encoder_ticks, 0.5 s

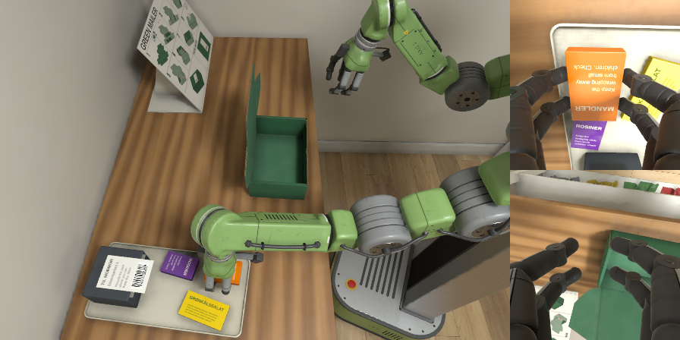R joints -10 -34 75 90 107 160 -2, 440 -144 203, 26 0 -96, -48 87 -13, 32, tips 19 -24 146, 18 24 147, -18 24 146, -18 -24 146. L joints 28 11 42 50 137 125 35, 532 431 54, 4 1 -100, -28 96 0, 50, tips 18 33 146, 18 -33 146, -18 -33 146, -18 33 146. Torso joints 723. Base. Camera 362 624 867, 22 -51 -83, -92 -40 0
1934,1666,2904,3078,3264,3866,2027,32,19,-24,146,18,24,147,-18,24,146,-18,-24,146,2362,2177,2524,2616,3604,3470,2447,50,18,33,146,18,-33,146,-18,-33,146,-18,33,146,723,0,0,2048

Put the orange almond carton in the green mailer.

1935,1666,2905,3077,3264,3866,2026,32,19,-24,146,18,24,147,-18,24,146,-18,-24,147,2327,2065,2676,2705,3535,3633,2397,35,18,26,145,18,-22,144,-18,-22,144,-18,22,144,723,0,0,2048
